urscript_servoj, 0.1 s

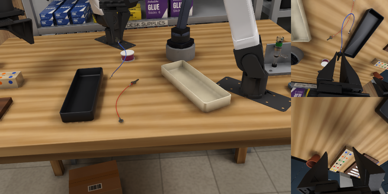R joints 1 21 79 77 90 1, 397 -295 122, 6 0 -100, -1 100 0, 75. L joints 62 19 76 79 91 -58, 264 5 150, 7 -8 -99, 87 -49 10, 15. Camera 670 562 393, -56 -63 -54, -72 69 -6
servoj([0.0158, 0.3663, 1.3762, 1.3404, 1.5722, 0.0089]) # right
rq_move(0) # right
servoj([1.0800, 0.3287, 1.3247, 1.3846, 1.5916, -1.0071]) # left
rq_move(202) # left

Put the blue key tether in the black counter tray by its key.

servoj([1.0442, 0.4633, 1.1585, 1.3892, 1.5916, -1.0882]) # left
rq_move(236) # left
